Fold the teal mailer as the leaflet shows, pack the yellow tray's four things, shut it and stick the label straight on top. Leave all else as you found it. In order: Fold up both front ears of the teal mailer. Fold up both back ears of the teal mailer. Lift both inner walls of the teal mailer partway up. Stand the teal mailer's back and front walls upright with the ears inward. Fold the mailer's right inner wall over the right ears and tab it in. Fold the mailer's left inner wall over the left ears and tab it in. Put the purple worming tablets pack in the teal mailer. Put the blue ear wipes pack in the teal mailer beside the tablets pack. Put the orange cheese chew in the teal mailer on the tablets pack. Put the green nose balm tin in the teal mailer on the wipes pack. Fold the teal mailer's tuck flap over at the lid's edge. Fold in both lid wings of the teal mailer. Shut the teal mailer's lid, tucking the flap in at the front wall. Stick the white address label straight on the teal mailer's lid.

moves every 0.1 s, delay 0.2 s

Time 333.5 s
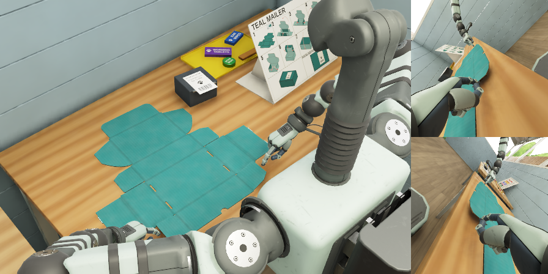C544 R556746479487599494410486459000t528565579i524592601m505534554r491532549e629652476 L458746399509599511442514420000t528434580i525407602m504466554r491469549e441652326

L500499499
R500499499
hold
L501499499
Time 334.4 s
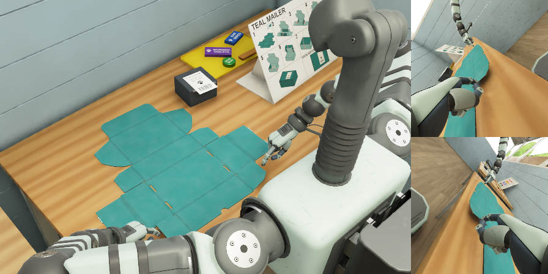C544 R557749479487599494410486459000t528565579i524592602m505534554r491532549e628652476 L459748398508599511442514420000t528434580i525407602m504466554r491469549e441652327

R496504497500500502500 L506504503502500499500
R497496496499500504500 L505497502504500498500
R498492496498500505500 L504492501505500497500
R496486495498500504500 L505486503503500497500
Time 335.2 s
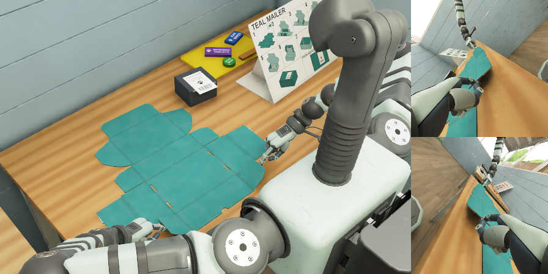C544 R552743476481598491411479459000t528565579i523590603m505534554r491532549e629652476 L464743403512598517443521420000t528434580i524409603m504466554r491469549e441652326

R476486478503500494500e481487508 L526486519495500503500i500498499
R475491478504500492500i501503499 L526491520493500505500
R476496479504500491500 L525496520492500506500
R478504480503500494500 L524504519495500504500i500498499
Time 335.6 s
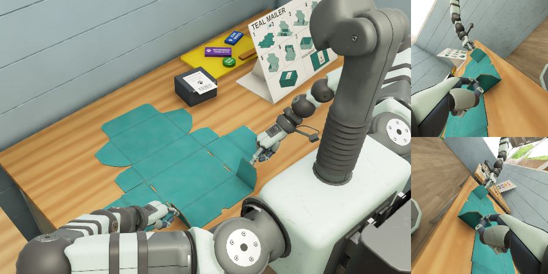C544 R541737467490599495409489459000t528565579i524592602m505534554r491532549e623648478 L475737412506599509442511419000t528434580i524409602m504466554r491469549e440647336

R480511482i500502499 L522511517
R484515484 L518515513500500500500i500498499
R487517487 L514518510
R491520491 L510521506
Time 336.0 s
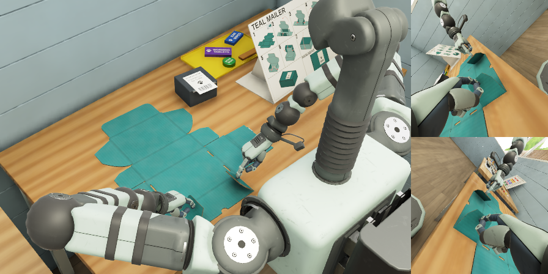C544 R533742460494600497409493459000t528565579i524593602m505534554r491532549e609647482 L484742419504600505442507419000t528434580i524408602m504466554r491469549e440647352

R495517495 L506517503
R500489500501500498500 L501488500499500502500
R506460504502500497500i500499500 L495459496497500503500
R514450510502500497500e526468489 L487450489497500503500e504464472
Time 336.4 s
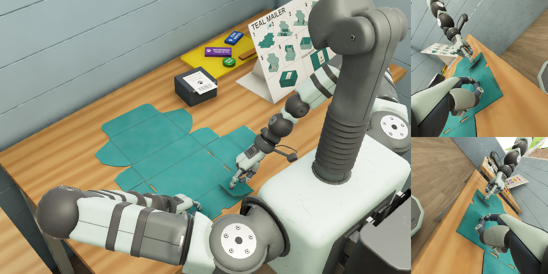C544 R531745459495600497409494459000t528565579i525594601m505534554r491532549e604649483 L485745420503600504442506419000t528434580i524407601m504466554r491469549e440649357

R520458518502500496500i500499501e530475487 L478458483497500502500i500501500
R525474531501500498500e533489488 L465474480i500501501
R529490542499500501500e534501489 L453489479500500499500
R527500548e525507493 L447500483502500498500
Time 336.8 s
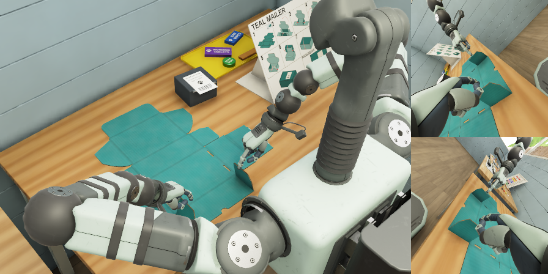C544 R539728467498600500409499459000t528565579i525593602m505534554r491532549e617639478 L476727414500600501442501419000t528434580i524407601m504466554r491469549e442637342

R523506551499500502500 L445506486
R520509552499500502500 L444509490501500499500
R517512552499500501500 L445511493501500499500
R516513553499500501500 L445512495502500500500
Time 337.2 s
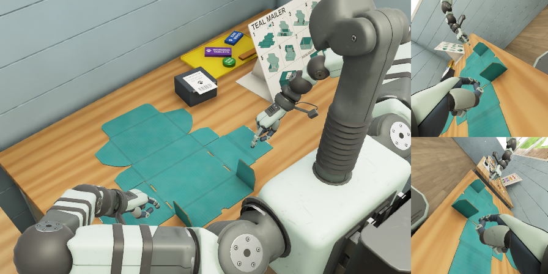C544 R549729488495600498409495459000t528565579i525593602m505534554r491532549e624642476 L452729408503600503442505419000t528434580i524408602m504466554r491469549e442641332

R516515552 L446514494501500500500
R516519548500501501500 L450518493
R515523542 L456523493501500500500
R511526528 L471526494
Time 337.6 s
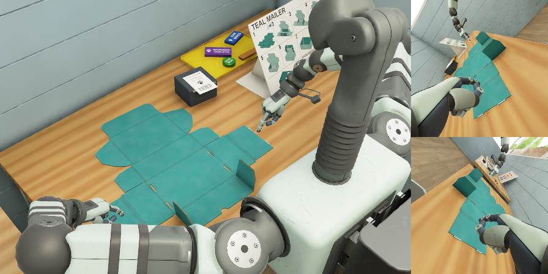C544 R556736511494600497409493459000t528565579i524593602m505534554r491532549e616648481 L429736405504600505442506419000t528434580i524408602m504466554r491469549e440646337

R506526514 L485526496
R503516504 L496516499
L500505499
hold
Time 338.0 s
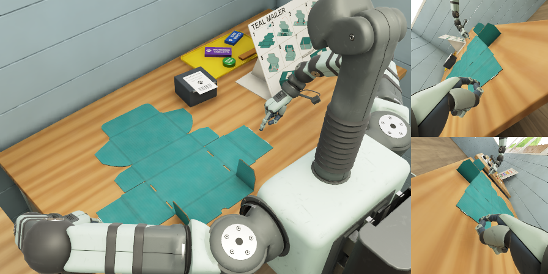C544 R559746519494600497409493459000t528565579i524593602m505534554r491532549e611657483 L421746404504600506442507419000t528434580i524408602m504466554r491469549e439654343

hold
R500504500500500501500 L501504499500499500500
R500510501 L501509500
R501512500 L501511500
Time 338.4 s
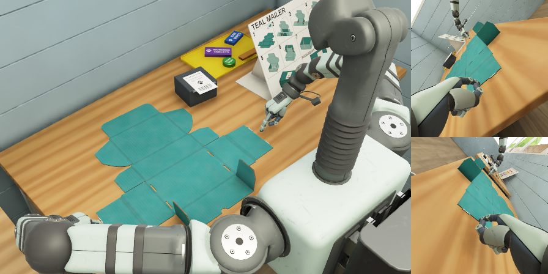C544 R559747519493600497409493459000t528565579i524593602m505534554r491532549e611657483 L421746404504600506442507419000t528434580i524408602m504466554r491469549e439654343

R501510499 L502510500
R498505497500500500500 L504506501
R497502495 L505501502i500499499
R495502494 L506501503i501499499
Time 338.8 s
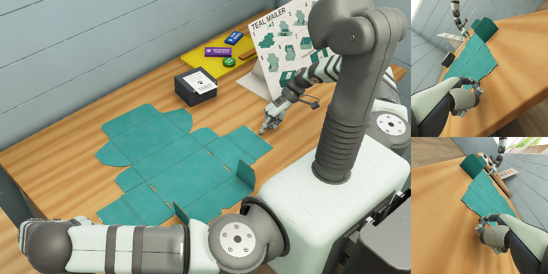C544 R559751519493600497409492459000t528565579i525593602m505534554r491532549e609660483 L421750404504600506442507419000t528434580i524408602m504466554r491469549e438657344

R495502495i500501499 L506500504499500500500i501499499
R497498496 L504496503
R498493496 L503491501
R498484497i500504498 L502483501i501497499
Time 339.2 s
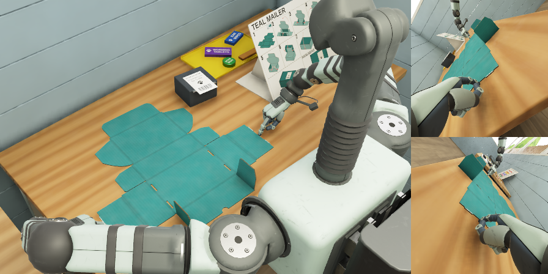C544 R557750518493600497409492459000t528565579i524589603m505534554r491532549e609660483 L423750406504600505443507418000t528434580i524410602m504466554r491469549e438656344

R498476496 L503477501
R496472494i501505498 L506472503i501495499
R494470493 L508470505i501494498e502485493
R491471491i502506498e504483497 L510471507i502493498
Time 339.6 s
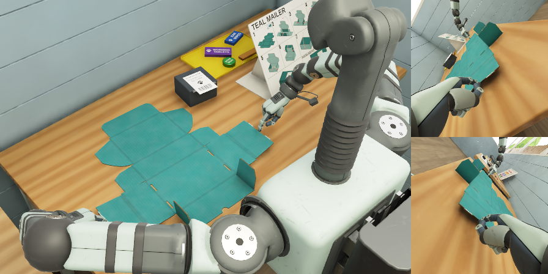C544 R556742517493600497409493459000t528565579i523588603m505534554r491532549e612653483 L424741407504600505443507418000t528434580i524412603m504466554r491469549e439650342

R489472489e506485496 L512472509
R486473487i502507498 L515473512
R484473485500499500500i502508498 L518474514
R483476483i500502500 L519477514i499500500
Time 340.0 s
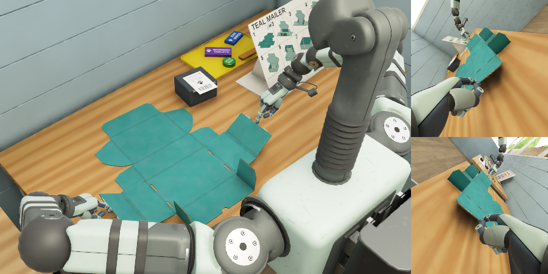C544 R550729512493600497409492459000t528565579i525593601m505534554r491532549e614646481 L430728412504600505442507419000t528434580i525406601m504466554r491469549e440644339

R484479486i499499501 L517479513i499502500
R497483502i499497501 L499483503i499502501
R508489520 L479489496
R496502532 L468501510
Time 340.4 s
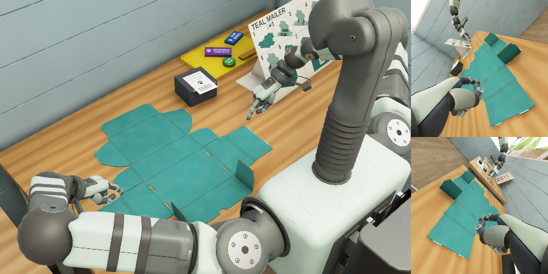C544 R546722509493600497409492458000t528565579i524593602m505534554r491532549e614641480 L433721415504600505442507419000t528434580i524407602m504466554r491469549e441639339

R476514537 L468514530i500501500
R464523535 L473523541
R462526530500501500500 L479526542
R464528516 L491527538
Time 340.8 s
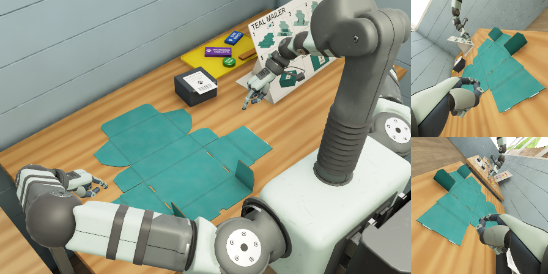C544 R538726524493600497410493458000t528565579i524592602m505534554r491532549e598649484 L420725425505600505442507419000t528434580i524408602m504466554r491469549e440646354

R465531499 L507531535
R473533490 L514534526
R484535490 L513535514
R493526494 L508525505
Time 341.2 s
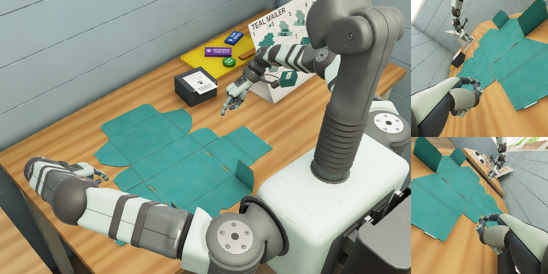C544 R524740527494600497409493458000t528565579i524592602m505534554r491532549e582665483 L420739441504600505442506419000t528434580i524408602m504466554r491469549e443660371

R498511497500500500500 L504511501
R501500498
hold
hold
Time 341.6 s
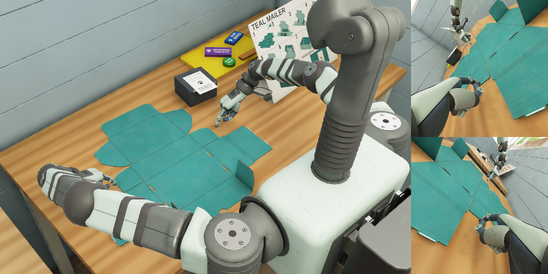C544 R521747526494600497409493458000t528565579i524592602m505534554r491532549e579671482 L422746442504600505442507419000t528434580i524408602m504466554r491469549e444665373

hold
R501499498
hold
R502498498
hold
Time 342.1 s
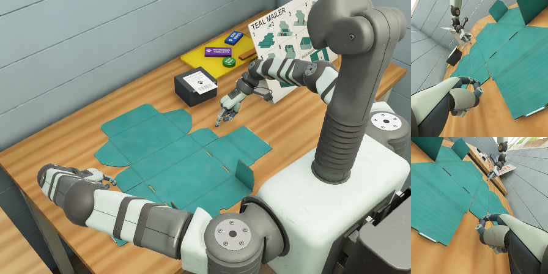C544 R522747525494600497409493458000t528565579i524592602m505534554r491532549e579671482 L422746442504600505442507419000t528434580i524408602m504466554r491469549e444665373

hold
R501499497 L500500499
R499503496500501500500 L499503499
R498508495 L499507499501501500500
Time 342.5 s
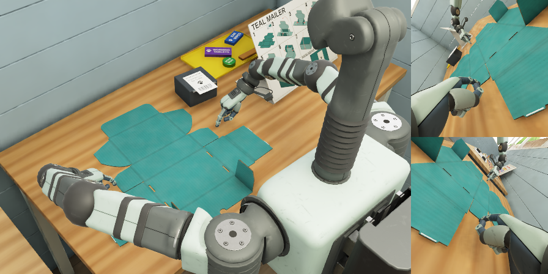C544 R522747525494600497409493458000t528565579i524592602m505534554r491532549e579671482 L421746442504600505442507419000t528434580i524408602m504466554r491469549e444665373

R499510495 L499509499
R500510496 L501510499
R498505496 L504505501
R496503493 L506501503
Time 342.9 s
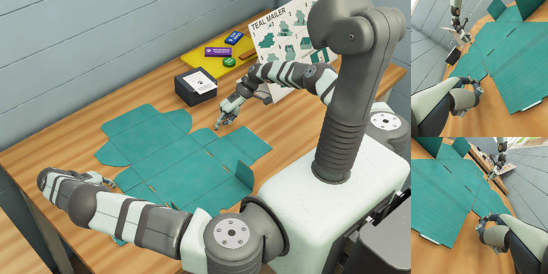C544 R521750524493600497409493459000t528565579i524593602m505534554r491532549e579674481 L421750442504600506442507419000t528434580i524408602m504466554r491469549e445670374

R494503492 L508501505
R494502492 L508501505
R496500494 L506498503
R497497495i501502500 L504495501i500496499
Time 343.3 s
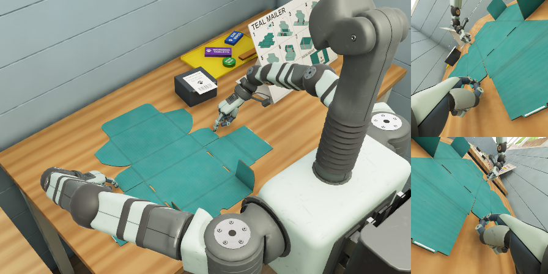C544 R519750523492600497409492459000t528565579i523589603m505534554r491532549e578673481 L423750444504600507442508419000t528434580i524412603m504466554r491469549e446670375

R498492495i501505499 L503491501i501495498
R498487495 L504486501
R496481493i502508497 L507481502i501494498
R494479492i502509497 L509478504
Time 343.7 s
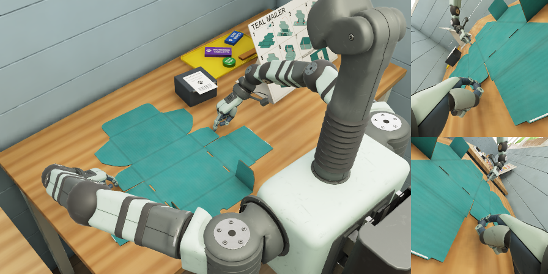C544 R518747522493600497409493459000t528565579i523586604m505534554r491532549e579669482 L424746445504600506442507419000t528434580i523415604m504466554r491469549e445666374

R491478490i502510496 L511478507
R491481490i503512495 L511481507
R501492498499499502500i503513495 L500492499502500498500i502489497
R513506508498500505500i503513495 L488506489504500497500i503487496
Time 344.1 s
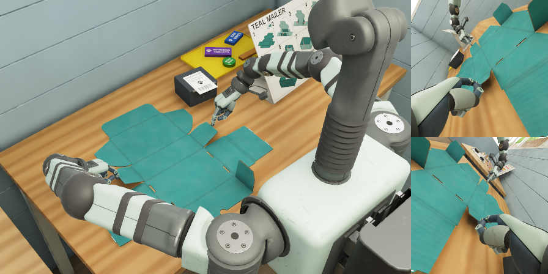C544 R515739520493600497409493460000t528565579i523586604m505534554r491532549e581661483 L427738447504600506442507419000t528434580i523417605m504466554r491469549e444659373

R515518511498500505500i502509496 L485518487504500497500i502488495
R512522508499500503500i499499500 L490521490503500498500i500497499
R506515502i499495502 L496515494i499503501
hold
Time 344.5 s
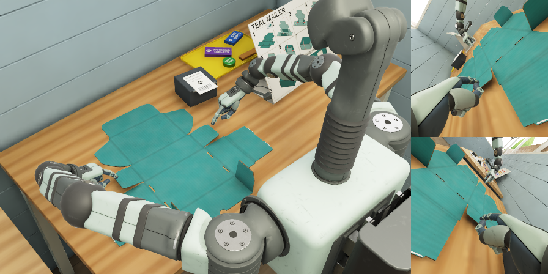C544 R520746524488599494410486459000t528565579i525597600m505534554r491532549e582670483 L421746443508599511442514420000t528434580i525403600m504466554r491469549e444667372

hold
R502499498i499498501
L501499498i500501500
hold
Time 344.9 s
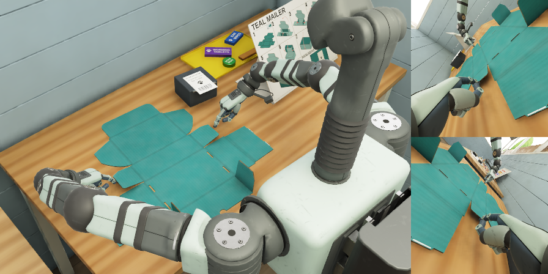C544 R521746524487599495410486459000t528565579i524593602m505534554r491532549e582671483 L421746443508599511442514420000t528434580i524407602m504466554r491469549e444668372

R501504498 L502504499
R502513497499501501500 L502512500
R501515496 L504514501501501499500
R498508495499500501500 L506508502
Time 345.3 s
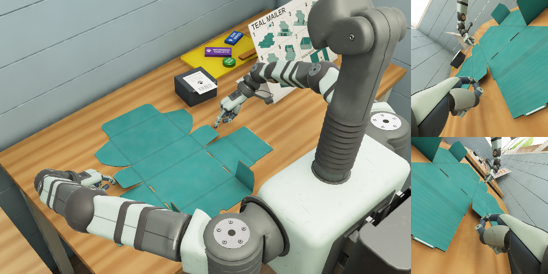C544 R521750523487599494409485460000t528565579i524592602m505534554r491532549e581674482 L422749443508599511442514420000t528434580i524408602m504466554r491469549e445671372

R496499495499500503500 L506500502503500498500
R498495495498500505500 L504495501505500497500
R498489495498500504500 L504489501504500497500
R495482493 L507482504
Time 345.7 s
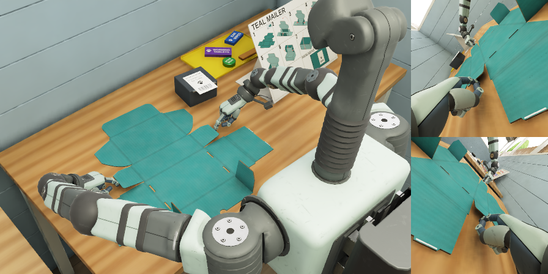C544 R519751522483598492410481460000t528565579i524592602m505534554r491532549e581677481 L423750444511598515442519421000t528434580i524408602m504466554r491469549e445674372

R490478490 L513478508
R486477486 L517477511i500499500
R481479482501500499500i501502499 L521479515499500501500
R477482479502500496500i501503499e493481500 L525483518497500503500e503481509
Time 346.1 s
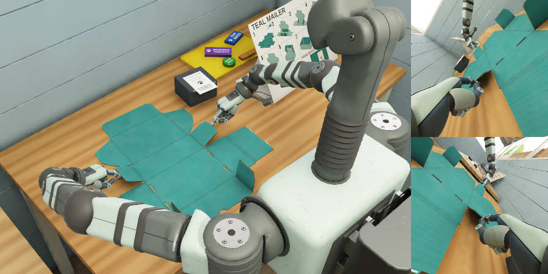C544 R515743519481598491410479461000t528565579i523591602m505534554r491532549e584669483 L428742448513598517442521421000t528434580i524409602m504466554r491469549e444667371

R475487477504499493500 L527487520494500505500i500498499e506484515
R475493477505499491500 L526493520492500506500e510487522
R477500479504500492500 L525500519493500505500i501497499
R478507481 L524507517496500503500
